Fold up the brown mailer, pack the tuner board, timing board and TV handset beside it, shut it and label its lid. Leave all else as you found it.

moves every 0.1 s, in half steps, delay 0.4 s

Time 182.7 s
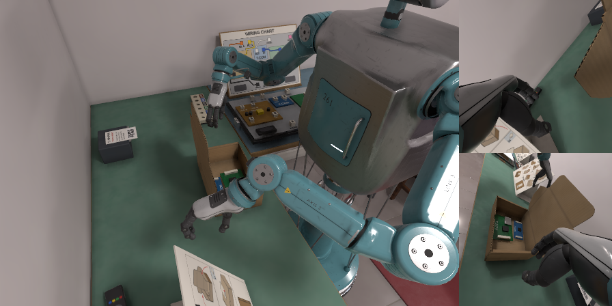C543 R493645450500600500461500408040t515520624i521574625m504575625e550629513 L484645334490599494596511526056t515489624i521418626m504418625e574608308

L469514494500492502500
hold
hold
hold
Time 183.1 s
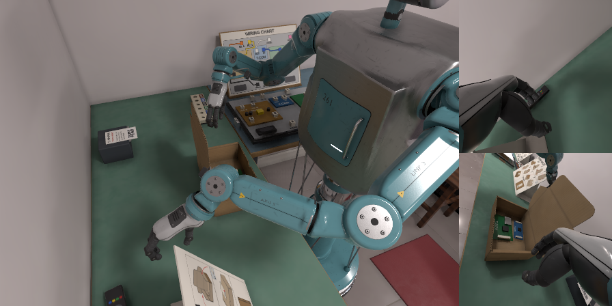C543 R493646450500600500461500408040t515520624i521574625m504575625e549629513 L466652329491600495588510546056t515489624i521418626m504418625e561606322

hold
hold
L502500498 B500500499
L505500495500498500500 B500500497
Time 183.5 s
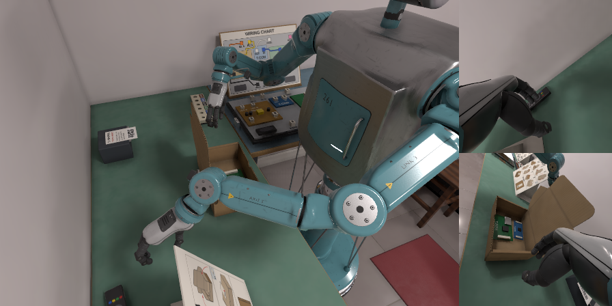C543 R493645450500600500461500408040t515520624i521574625m504575625e550629513 L463653328491599495587510548056t515489624i521418626m504418625e560606324

L505500493 B500500496
L507500491500498500500 B501500495
L510500487500498500500 B501500494
L510500483500496500500 B501500492
L513500482 B501500491
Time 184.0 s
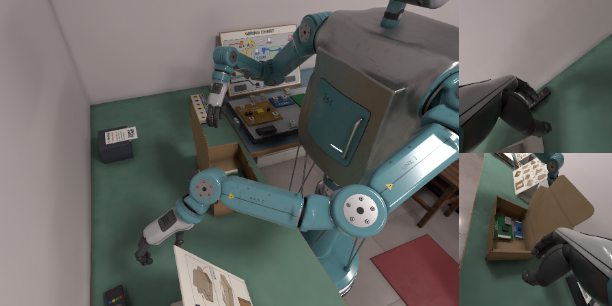C543 R494646451500600500460500408040t515520624i521574625m504575625e550629513 L463653329491599495587510548056t515489624i521418626m504418625e560606323

L515500480500496500500 B501500490
L517502476500494500500 B501501489
L519500476500494500500 B501501488
L522500473500494500500 B501500487
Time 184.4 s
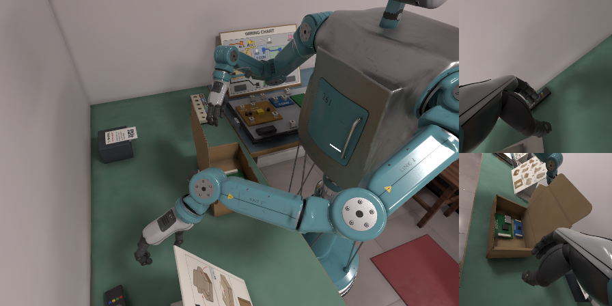C543 R494645454500600500458500409040t515520624i521574625m504575625e552629515 L463653329491599495587511548056t515489624i521418626m504418625e559607321

L522500471500494500500 B501500485
L524500469500494498500 B501500484
L525500467500494498500e522498473 B502500484
L527500465500492500500e522498471 B502500483
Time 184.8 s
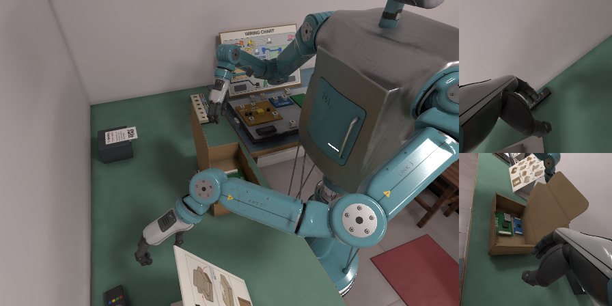C543 R495645457500600500455500411040t515520624i521574625m504575625e555629516 L463653328490599495587511548056t515489624i521418626m504418625e559608319

L527500463500492500500 B502501481
L529500462500492500500 B501501481
L532500460500492500500 B501500480
L532500460500492500500 B502500479
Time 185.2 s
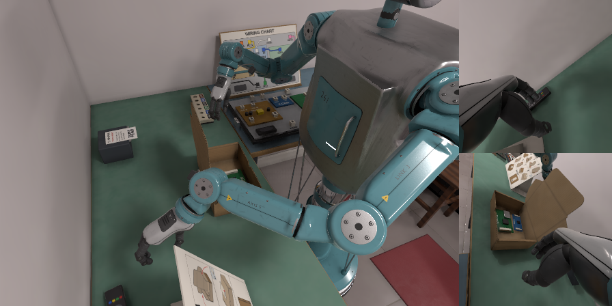C543 R496645463500600500450500413040t515520624i521574625m504575625e560629519 L463653328491599495587511548056t515489624i521418626m504418625e558609315

L532500460500490500500 B502501479
L532502456500490498500 B502501478
L537500452500490498500 B502500478
L536500454500490500500 B502500477
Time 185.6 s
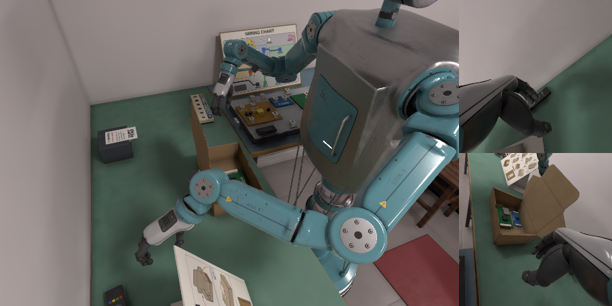C543 R499645470500600500445500416040t515520624i521574625m504575625e566629521 L463653329490599495587511548056t515489624i521418626m504418625e556609312

L534500454500490500500 B502500477
L537502452500490500500e533490466 B503501476
L537500452500490500500 B503501476
L537500452500490500500 B502500476
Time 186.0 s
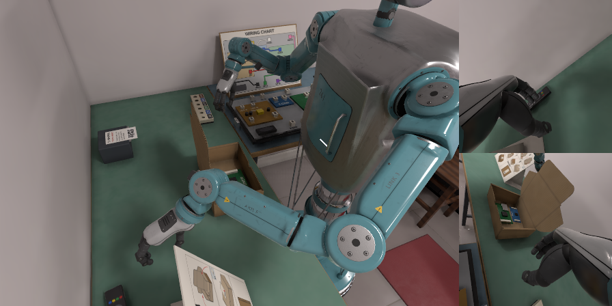C543 R502646477500600500439500420040t515520624i521574625m504575625e572629523 L463653329491599495587511548056t515489624i521418626m504418625e555610308

L537500452500490498500 B502500476
L539500453500490498500 B502501476
L537500450500490500500 B502501476
L537502450500490500500 B502500476
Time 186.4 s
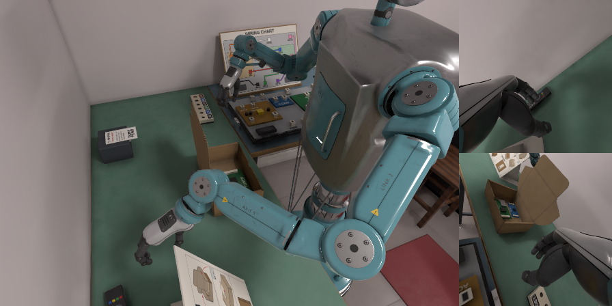C543 R505646484500600500434500425040t515520624i521574625m504575625e579629525 L463653328490599495587511548056t515489624i521418626m504418625e553608305

L537498452500490500500 B502500476
L536500454500490500500 B502500476
L537500452500490500500 B502501477
L534500454500490500500 B503501477
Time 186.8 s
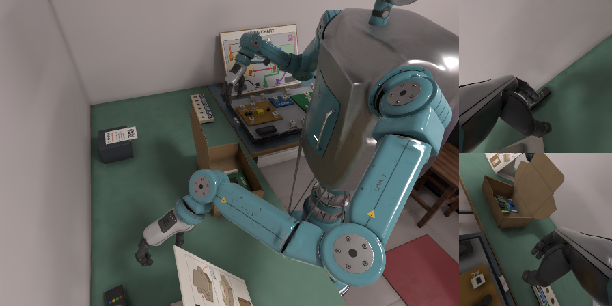C543 R510645491500600500428500430040t515520624i521574625m504575625e586629526 L463653328491599495587510548056t515489624i521418626m504418625e551606301

L534500456500490498500 B503500478
L534500458500490498500 B502500478
L534500458500492500500 B501500478
L532500456500492500500 B502501479
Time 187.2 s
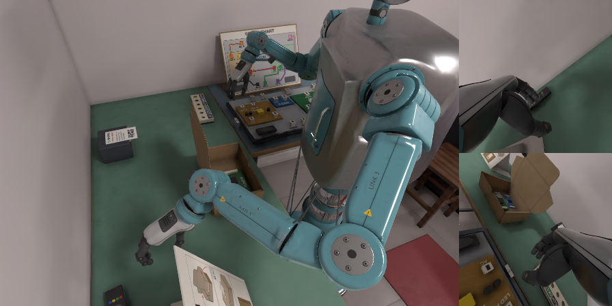C543 R515645497500600500423500436040t515520624i521574625m504575625e593629527 L463653328490599495587511548056t515489624i521418626m504418625e549603298

L530500460500492500500 B502501480
L527502461500492500500 B502500481
L529500464500492500500 B502500482
L529498466500492500500 B502500482
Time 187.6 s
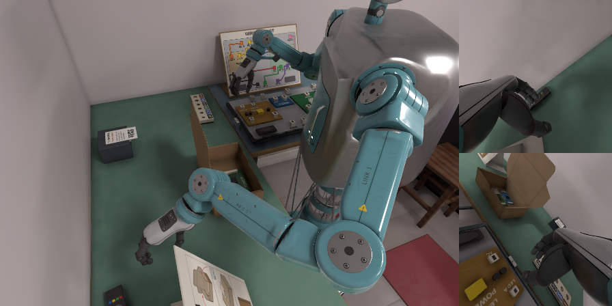C543 R519645503500600500419500441040t515520624i521574625m504575625e600629528 L463653328491599496587510548056t515489624i521418626m504418625e546598296

L527500467500492498500 B501500483
L524502469500492498500 B501501484
L524500471500494500500 B501501485
L520500470500494500500 B501500486
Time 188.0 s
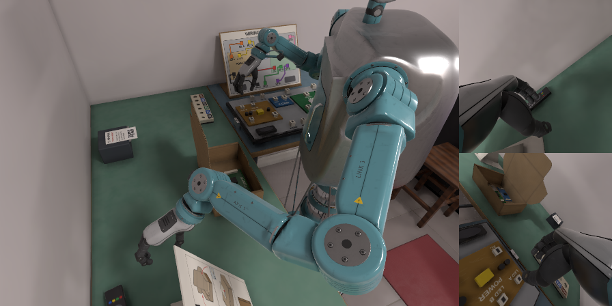C543 R524645508500600500416500446040t515520624i521574625m504575625e606629528 L463653328490599496587511548056t515489624i521418626m504418625e544592295

L518500474500494500500 B501500487
L517500478 B501500489
L517500478500496500500 B501500490
L515500480500496500500 B501500491
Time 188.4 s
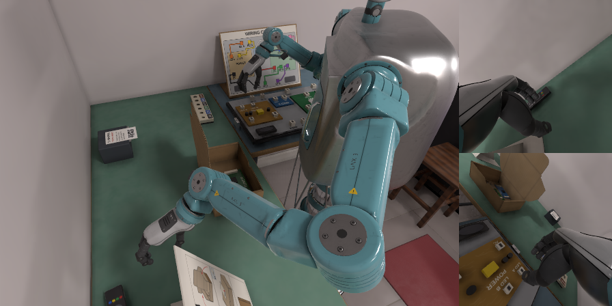C543 R528645511500600500413500450040t515520624i521574625m504575625e610629527 L463653328491599496587510548056t515489624i521418626m504418625e541586294

L512500485498496500500 B501500492
L510500487 B501500493
L508500489500498498500 B501501494
L507500491 B500501496
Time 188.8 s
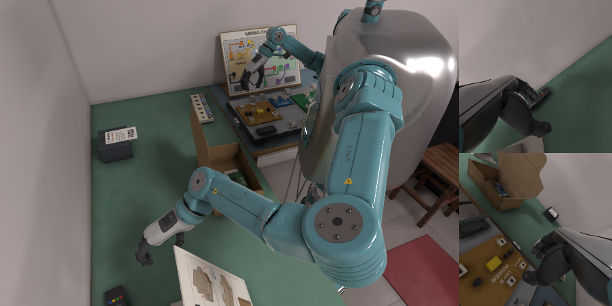C543 R530645514500600500412500453040t515520624i521574625m504575625e614629527 L463653328490599496587510548056t515489624i521418626m504418625e539581294

L505500495500498500500 B500500497
L503500496
hold
hold
